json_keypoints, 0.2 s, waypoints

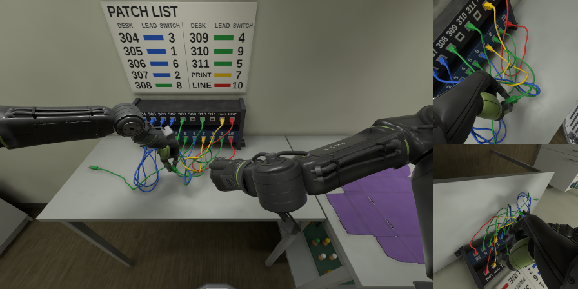R 405 -43 1004, 90 -18 -40, -7 84 -54, 15, tips 15 26 124, 15 68 125, 7 43 74, -10 40 66, -22 39 60. L 472 156 921, -27 -2 -96, -88 40 24, 0, tips 15 -37 124, 16 -59 125, 7 -45 63, -10 -43 56, -22 -42 51. Base. Head 0 42. Camera 107 1 1349, 75 0 -67, 0 -100 0
{"right": {"points": [297.4, -22.0, 1052.5, 406.7, -57.9, 1013.9, 404.0, -28.4, 995.1], "thumb": [14.9, 25.7, 124.3], "index": [15.3, 68.3, 125.1], "middle": [6.5, 43.4, 74.0], "ring": [-10.0, 40.3, 65.9], "little": [-21.7, 38.9, 59.7]}, "left": {"points": [504.5, 157.8, 1036.6, 463.0, 159.8, 923.6, 480.6, 151.7, 918.7], "thumb": [15.1, -37.2, 124.3], "index": [15.7, -58.5, 125.1], "middle": [6.9, -44.9, 63.0], "ring": [-10.0, -43.3, 55.6], "little": [-22.0, -42.0, 50.5]}, "base": [0.0, 0.0, 0.000], "head": [0.000, 0.726]}

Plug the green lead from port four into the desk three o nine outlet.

{"right": {"points": [281.0, 15.6, 1045.0, 394.7, -12.1, 1013.4, 389.9, 14.8, 991.7], "thumb": [14.8, 25.8, 124.3], "index": [15.2, 68.1, 125.0], "middle": [6.5, 43.4, 73.7], "ring": [-10.1, 40.3, 65.6], "little": [-21.5, 38.9, 59.7]}, "left": {"points": [510.5, 137.0, 1045.2, 465.2, 150.1, 934.5, 481.3, 139.9, 928.5], "thumb": [17.3, -56.0, 117.5], "index": [18.7, -40.6, 118.0], "middle": [6.8, -45.0, 63.0], "ring": [-10.1, -43.5, 55.6], "little": [-21.6, -42.0, 50.4]}, "base": [-0.1, 0.0, 0.000]}
